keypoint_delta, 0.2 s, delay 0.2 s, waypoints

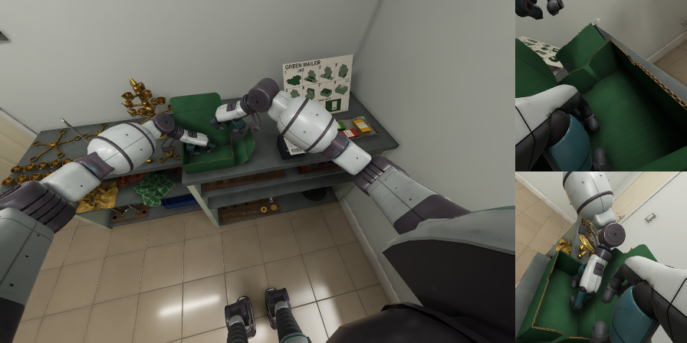R -126 514 563, -13 95 28, -98 -17 13, 19, tips 25 30 133, 26 86 135, 8 54 93. L -282 695 584, -2 99 11, -96 1 -28, 16, tips 23 -33 130, 26 -83 131, 9 -54 92. Base. Camera 694, 0 83 56, 100 0 0

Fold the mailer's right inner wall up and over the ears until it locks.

R554511530477501496469495475t500500500i500500500m500500499 L498517498493499499504500503t501504503i499496504m500500499 B500500500
